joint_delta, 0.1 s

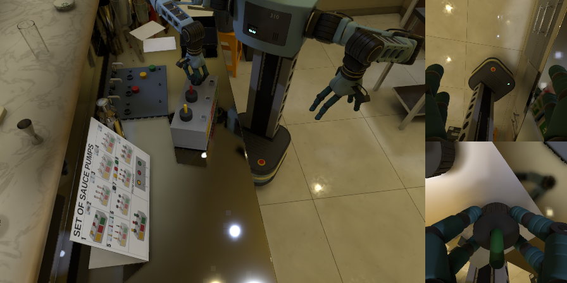R joints 105 62 -106 133 -86 83 -3, 354 -190 157, -1 0 -100, -29 -96 0, 29, tips 19 -23 130, 19 22 130, -19 24 131, -19 -23 131. L joints 126 72 -100 99 -75 112 -15, 423 379 337, -1 0 -100, 73 -69 0, 112, tips 19 66 131, 19 -66 131, -19 -66 131, -19 66 131. Torso joints 690. Base. Camera 1162 379 1000, -52 -31 -80, -51 86 0

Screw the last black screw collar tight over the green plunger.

R500500501501502500508504t500497500i500503500m500503500r500497500 L500501500501500500500500 B500500500
